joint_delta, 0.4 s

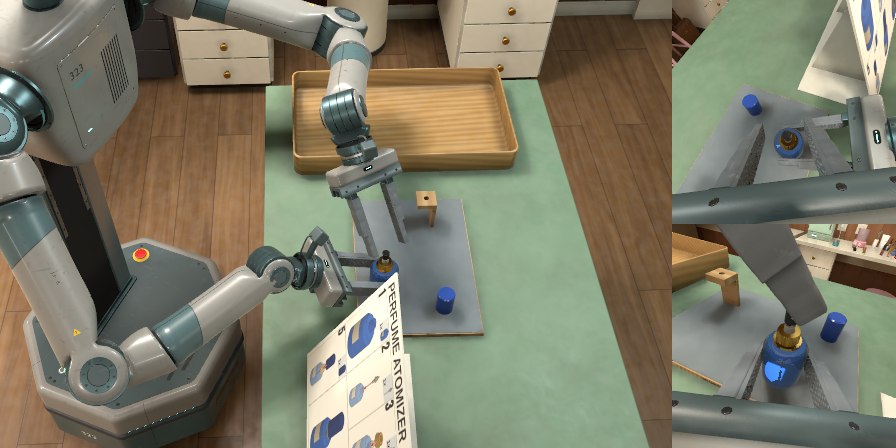R joints 42 31 -61 105 -154 41 29, 705 -9 46, 67 58 -47, 66 -76 0, 55. L joints 67 25 -67 105 -131 74 35, 702 -9 146, 50 -39 -77, -61 -79 1, 56. Torso joints 694. Base. Camera 946 -913 1342, -23 59 -77, 93 37 1

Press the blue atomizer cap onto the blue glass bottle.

R500500499499501499500490 L525399491289472539560500 B500500500
